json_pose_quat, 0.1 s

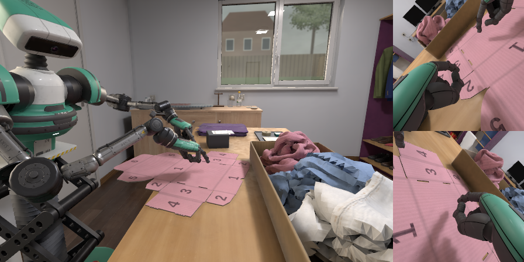R 600 54 830, 21 8 -97, 88 43 22, 0, tips 33 78 94, 29 110 121, 5 41 64, -10 37 59, -22 37 55. L 528 273 853, 16 -6 -98, -91 38 -18, 0, tips 33 -78 94, 29 -110 121, 5 -40 64, -10 -38 59, -22 -38 55. Base. Camera 709 -684 1131, -13 97 -21, 99 13 -1
{"right": {"position": [0.600, 0.054, 0.830], "rotation": [0.067, 0.529, 0.841, 0.090], "gripper": 0.000, "thumb": [0.033, 0.078, 0.094], "index": [0.029, 0.110, 0.121], "middle": [0.005, 0.041, 0.064], "ring": [-0.010, 0.037, 0.059], "little": [-0.022, 0.037, 0.055]}, "left": {"position": [0.528, 0.273, 0.853], "rotation": [0.052, -0.553, 0.828, -0.072], "gripper": 0.000, "thumb": [0.033, -0.078, 0.094], "index": [0.029, -0.110, 0.121], "middle": [0.005, -0.040, 0.064], "ring": [-0.010, -0.038, 0.059], "little": [-0.022, -0.038, 0.055]}, "base": [0.000, 0.000, 0.000]}

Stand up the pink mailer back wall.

{"right": {"position": [0.600, 0.054, 0.829], "middle": [0.005, 0.040, 0.065], "little": [-0.021, 0.037, 0.055]}, "left": {"position": [0.526, 0.281, 0.837], "rotation": [0.057, -0.535, 0.839, -0.083], "middle": [0.005, -0.041, 0.064], "little": [-0.022, -0.037, 0.055]}}
